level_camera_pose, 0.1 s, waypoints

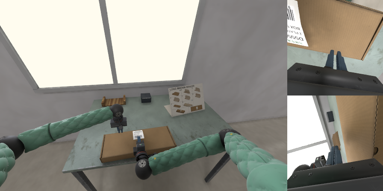R -32 652 439, -16 21 97, 3 98 -21, 0. L -175 666 514, 0 100 0, -99 0 -16, 10. Base. Camera 1650, 0 55 83, 100 0 0
R492663360484521597503598479000 L456666378500600500401500484010 B500500500

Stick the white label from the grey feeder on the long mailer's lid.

R492663360484521597503598480000 L456666378501600500401501484010
